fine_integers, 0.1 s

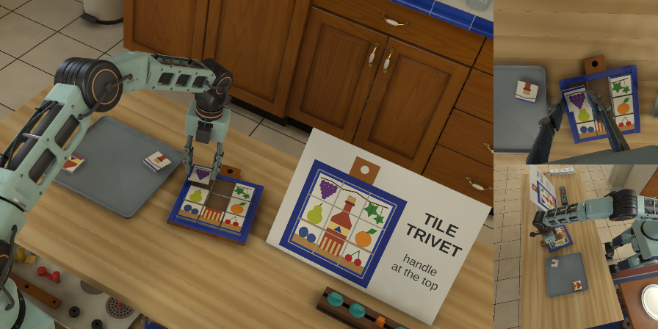R 682 -15 65, 0 0 -100, 37 -93 0, 51. Base. Camera -316 -600 1223, 65 30 -70, 54 -83 14
68180,-1492,6518,30832,5909,-79,5131,0,0,0

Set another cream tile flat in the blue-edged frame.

68565,-1994,5957,30982,5109,-75,4658,-1,4,1
